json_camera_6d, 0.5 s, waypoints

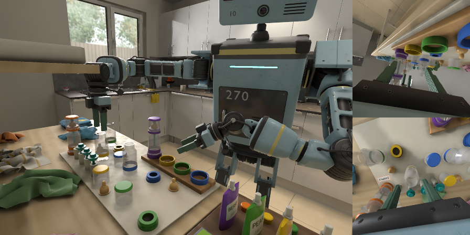R -303 33 736, -4 97 24, 70 20 -69, 58. L 25 108 701, -86 42 29, -21 23 -95, 72. Base. Camera 380, 3 -97 -25
{"right": {"position": [-0.303, 0.033, 0.736], "rotation": [0.713, -0.141, 0.687, 0.700, 0.199, -0.686], "gripper": 0.058}, "left": {"position": [0.025, 0.108, 0.701], "rotation": [0.469, 0.877, 0.105, -0.208, 0.225, -0.952], "gripper": 0.072}, "base": [0.000, 0.000, 0.000]}

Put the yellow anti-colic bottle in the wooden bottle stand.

{"right": {"position": [-0.303, 0.058, 0.741], "rotation": [0.714, -0.147, 0.685, 0.700, 0.199, -0.686], "gripper": 0.058}, "left": {"position": [0.025, 0.108, 0.701], "rotation": [0.469, 0.877, 0.106, -0.206, 0.225, -0.952], "gripper": 0.072}, "base": [0.000, 0.000, 0.000]}
